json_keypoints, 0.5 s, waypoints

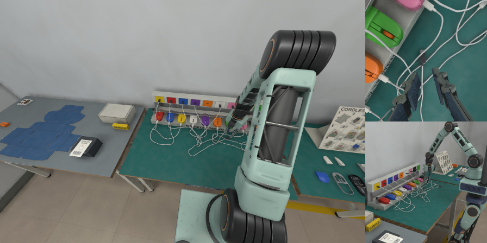R 507 -99 103, 8 -6 -99, -66 -75 -1, 27. Base. Camera -3 146 770, 64 9 -76, 14 -99 0
{"arm": {"points": [497.8, -91.9, 222.1, 522.8, -81.6, 102.9, 492.0, -117.0, 102.6]}, "base": [0.0, 0.0, 0.000]}

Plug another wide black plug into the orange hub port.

{"arm": {"points": [504.5, -103.9, 188.5, 534.9, -107.5, 70.1, 495.9, -133.8, 70.2]}, "base": [0.0, -0.3, 0.000]}
